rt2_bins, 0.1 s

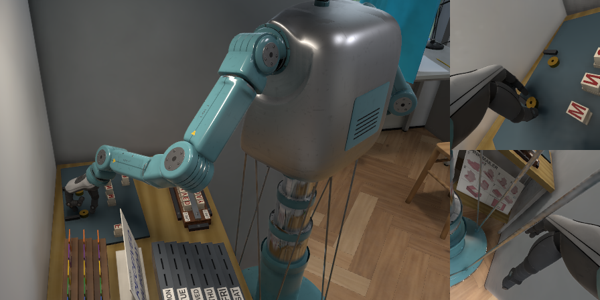R 161 -151 -5, -11 -10 -99, 76 63 -15, 96, tips 15 -12 123, 21 106 124, 4 106 125. L 360 549 32, 0 0 -100, -76 -65 0, 20, tips 15 -22 125, 16 -71 125, 6 -44 74. Base. Camera -578 987 869, 57 -63 -53, -71 -70 7

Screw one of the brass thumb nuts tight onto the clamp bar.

0 128 128 128 128 128 128 0 128 128 128 128 128 128 128 128 128 128 128 126 128 128 128 201 128 128 128 128 128 128 128 128 128 128 128 128
